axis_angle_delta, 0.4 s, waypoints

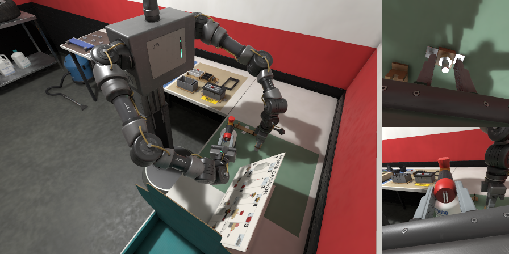R 501 6 221, -43 90 2, 90 42 15, 36. L 590 241 33, 0 0 -100, 20 -98 0, 34. Base. Camera 775 -519 907, -48 49 -73, 72 69 -1

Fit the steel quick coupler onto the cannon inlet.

right position: 0.0 0.1 0.0; rotation: -0.54 0.84 -0.06 0.8; gripper: 2.7
left position: 0.0 0.0 -0.4; rotation: 0.15 -0.97 0.19 0.2
base: 0.0 0.0 0.0
